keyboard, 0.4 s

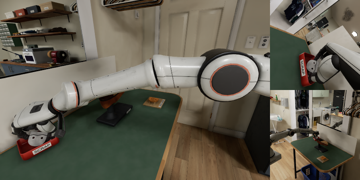R -413 358 403, -35 89 30, -93 -29 -22, 39, tips 22 25 177, 21 106 178, 9 64 89, -14 61 79, -31 60 72. Camera 1263, -1 38 93, 100 3 0

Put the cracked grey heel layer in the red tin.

> z5 thumb 0 -3 0 index 0 3 0 middle 0 0 2 little 0 -1 1
